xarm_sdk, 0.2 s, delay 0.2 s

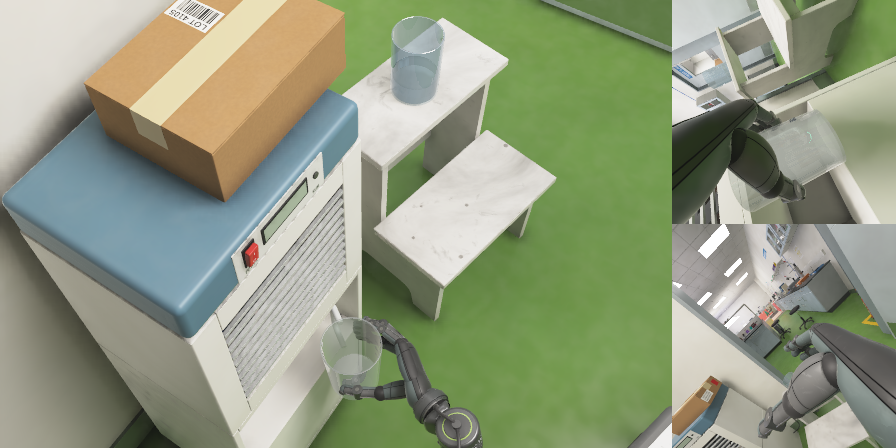R 722 -60 724, -12 97 -19, 99 12 2, 114, tips 18 -13 147, 25 124 148, 5 125 149, -15 125 145, -33 123 122. L 448 663 93, 42 87 -26, -90 43 0, 97, tips 17 -1 149, 25 -115 150, 5 -116 149, -15 -117 145, -33 -119 124. Camera -106 766 1447, 53 -8 -84, -19 -98 -3
right.set_servo_cartesian([722.3, -60.5, 723.7, 173.3, -79.0, 103.7])
right.set_gripper_position(850)
right.move_thumb(17.7, -12.6, 147.0)
right.move_index(25.1, 124.1, 148.4)
right.move_middle(4.7, 124.6, 149.1)
right.move_ring(-14.9, 125.1, 144.7)
right.move_little(-33.4, 122.9, 122.4)
left.set_servo_cartesian([447.6, 662.5, 92.7, -179.1, 75.0, -114.6])
left.set_gripper_position(719)
left.move_thumb(16.8, -1.2, 148.7)
left.move_index(24.9, -115.2, 150.5)
left.move_middle(4.9, -116.0, 149.5)
left.move_ring(-14.8, -116.7, 144.7)
left.move_little(-32.8, -119.3, 124.2)

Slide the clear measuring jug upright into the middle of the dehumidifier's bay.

right.set_servo_cartesian([722.2, -60.6, 723.8, 172.7, -79.0, 104.3])
left.set_servo_cartesian([456.3, 675.2, 94.0, -179.6, 75.1, -113.9])
left.set_gripper_position(607)
left.move_thumb(15.6, -37.2, 146.8)
left.move_index(25.3, -99.1, 152.7)
left.move_middle(5.4, -105.9, 149.5)
left.move_ring(-14.9, -108.9, 145.2)
left.move_little(-32.8, -117.7, 124.9)
